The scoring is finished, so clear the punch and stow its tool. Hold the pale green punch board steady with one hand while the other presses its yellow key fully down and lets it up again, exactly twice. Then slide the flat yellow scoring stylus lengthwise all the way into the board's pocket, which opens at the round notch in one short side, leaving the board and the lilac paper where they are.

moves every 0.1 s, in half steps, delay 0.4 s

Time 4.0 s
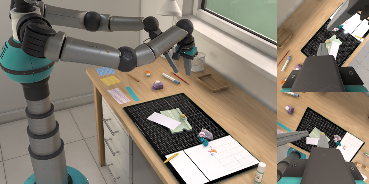C531 R559668560520595524577500436000e493626509 L548670571551584482466500406000e453625604

R500544500e500546500 L500544500e500546500
R500544500e500546500 L500544500e500544500
R499544502e500546500 L500544500e500544500
R500542500e501544498 L500544500e500544500
R500544500e501544498 L500546500e500546500
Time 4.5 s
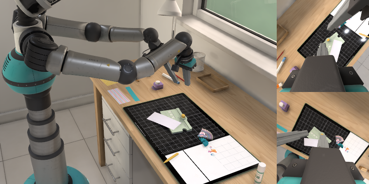C531 R559680560520595524577500436000e493638509 L548682572551584482466500406000e453637603

R500546500e500546500 L500546500e500546500
R500546500e500546500 L500544500e500546500
R500546500e500546500 L500546500e500546500
R500544500e500546500 L500546500e500544500
R500544500e500546500 L500544500e500544500
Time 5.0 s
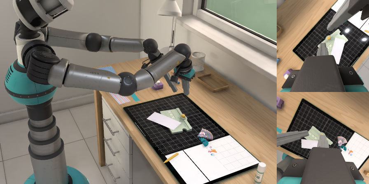C531 R559693560520595524577500436000e493651509 L548695572551584482466500406000e453650603

R500544500e500546500 L500542500e500544500
R500542500e501544498 L500542500e500544500
R500536500e501540498 L500536500e499540502
R502526501e500532500 L500526500e499532502
R500518500e500522500 L500518500e500522500
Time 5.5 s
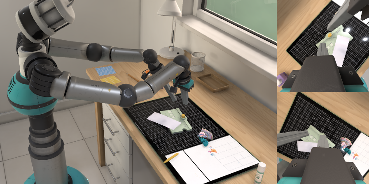C531 R559705560520595524577500436000e493663509 L548707572551584482466500406000e453662603

R500512500 L500512500
hold
hold
hold
hold
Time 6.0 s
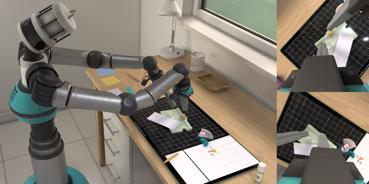C531 R559711560520595524577500436000e493670509 L548714572551584482466500406000e453669604

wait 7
L501510498
L499526496
L497532495
L499528497
L500522500
L500516500
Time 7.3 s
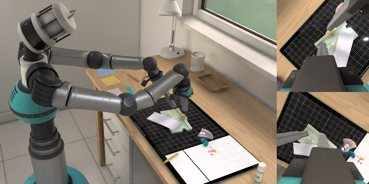C531 R559712560519595524577500436000e493670509 L548716571551584482466500406000e453671603

L499514502
L497516501
hold
L497518501
hold
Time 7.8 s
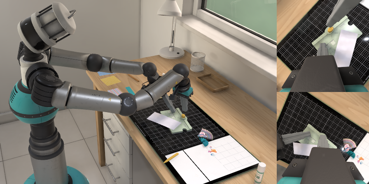C531 R559712560520595524577500436000e493670509 L548721571552584482466500406000e452673602

hold
R501518503
R503534505
R503534503
R502526501
R501522498
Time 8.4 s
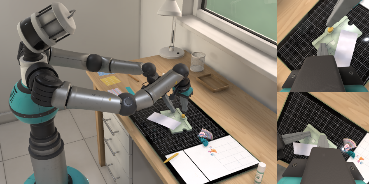C531 R559713560520595524577500436000e493671509 L548721571552583482466500406000e452673603

R499522497500500500500
R499518497
R499518497
hold
hold
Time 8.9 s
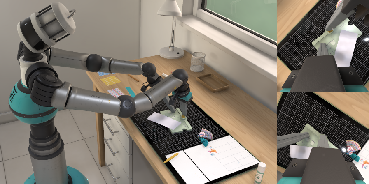C531 R559718561520595524577500436000e492674509 L548721571553583482466501406000e452673603

R501508498
R500498500
R500492500
R500490500
hold
R502498501
R503510499
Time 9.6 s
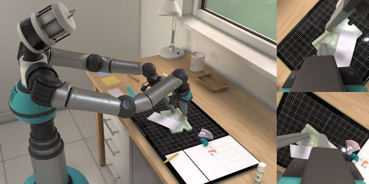C531 R559717561520595524577500436000e492673510 L548721571553583482466501406000e452673603

R503518499
R500520500
R500522500
hold
hold
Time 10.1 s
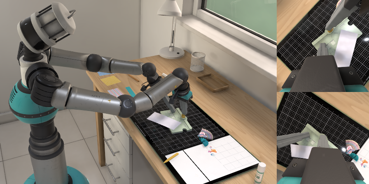C531 R559718561520595524577500436000e492673510 L548721571553583482466500406000e452673603

R500510500
R502500501 L497520501
R502490501
R502484501 L497518501
R502490501
hold
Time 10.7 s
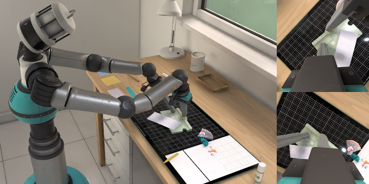C531 R559718561520595524577500436000e492673510 L548721571553583482466501406000e452673603

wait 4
R503502499
hold
hold
hold
R498492485503534509530
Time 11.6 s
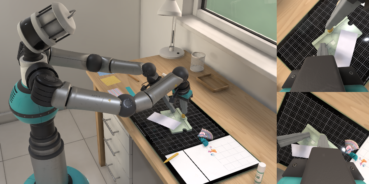C531 R559716561520595524577500436000e493672510 L548721571552583482466500406000e452673603

R495484467508568521500
R491484449509586526500
R487488441508594528500
R487492435506596527500
R487498435507596525500
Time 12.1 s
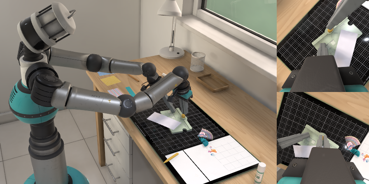C531 R559714557519596522558507419012e493672508 L548721571553583482466500406000e452673603

R487500433506598523500
R485504433504598522500
R487508433504598522500
R487510435502598520500e494512471
R487512435500600519500e493510469
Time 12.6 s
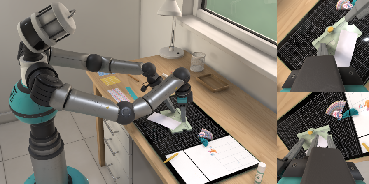C531 R555711540513598515470518406030e492676500 L548721571553583482466500406000e452673603

R487514435499600516500e494502458
R488514436500598515500e494490444
R487518435498598514500e494480438
R486522437498600514500e491488449
R487524441496598511500e487504467
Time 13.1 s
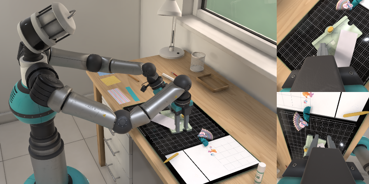C531 R551714522507599508405509470030e490679491 L548721571553583482466500406000e452673603

R488526450495588509500e488512479
R492526460496572507500
R496520472497546503500
R498514485497522501500
R500508494
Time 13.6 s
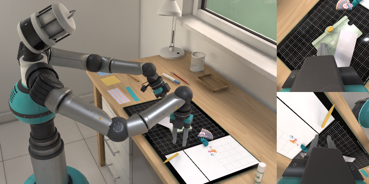C531 R547720506501600501417500556030e487678479 L548721571552583482466500406000e452673603

hold
hold
hold
R500502500
R499506497500502500500
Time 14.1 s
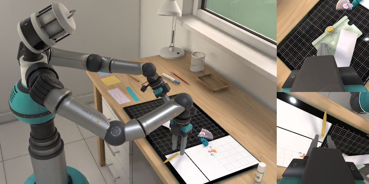C531 R546723501500600500432500573030e485680478 L548721571553583482466500406000e452673603

R495508494
R495508494
R497510495
R501512498
R502514501
R502514501
R502502501
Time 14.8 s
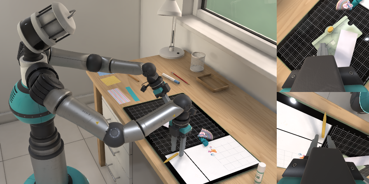C531 R545724500500600500432500574030e484681476 L548721571553583482466500406000e452673603

hold
hold
R500502500
hold
hold
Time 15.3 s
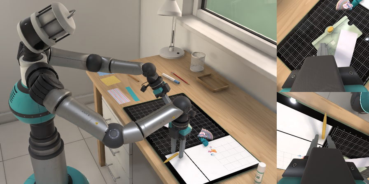C531 R545725500500600500432500573030e484682476 L548721571553583482466500406000e452673603

R500502500500502500477
hold
hold
hold
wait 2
R502500501499498502500
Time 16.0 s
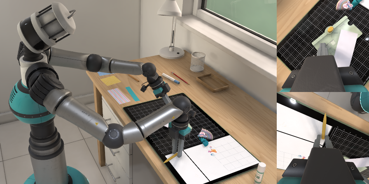C531 R545725500500600500433500574011e484682476 L548721571553583482466500406000e452673603

R502496501500474500500
R504488501501442498500
R506478502501420498500
R507474504501408498500
R508474507500404500500
R510474507501404498500
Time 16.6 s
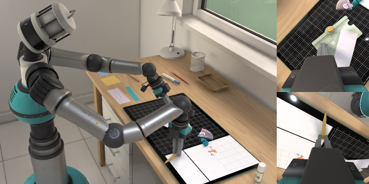C531 R545724500500600500419501558010e484681476 L548721571553583482466500406000e452673603

R512474510501404498500
R515476511499404497500
R519480514499404497500
R518482516499404497500
R520486517499402497500
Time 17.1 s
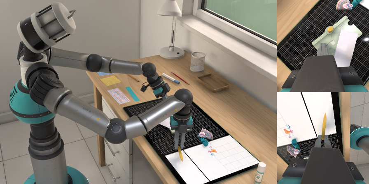C531 R547717502501600500402501483010e486676476 L548721571553583482466500406000e452673603

R523490520499402497500
R523496520498404499500
R523500520497404497500
R523504522497404497500
R523506520497404497500
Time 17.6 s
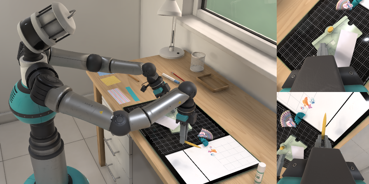C531 R552712506503600500462501408010e490669481 L548721571553583482466500406000e452673603

R523510522497402497500
R519516519497402497500
R517520518497404497500
R517520518497404497500
R516522517497404497500
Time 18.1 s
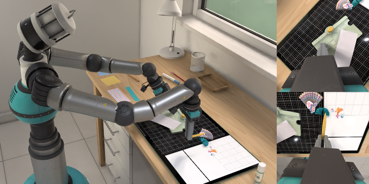C531 R558713512504600500549498413010e493665489 L548721571553583482466500406000e452673603

R512524516497404497500
R509524511497412497500
R508522509497424497500
R506518508498446499500
R503512505498472499500
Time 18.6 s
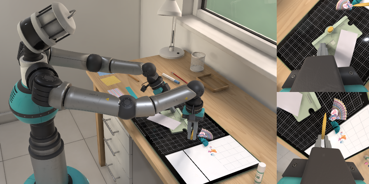C531 R562718516505600500599495485010e495664496 L548721571553583482466500406000e452673603

hold
R503504499500498500500
hold
hold
hold
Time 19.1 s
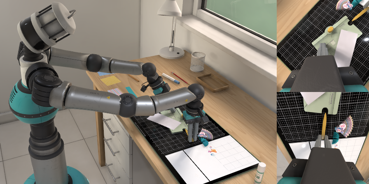C531 R562722518506600500596494527010e495665498 L548721571553583482466500406000e452673603

R501504503
R500508506
R498510508
R499510504
R502512501
R502514501
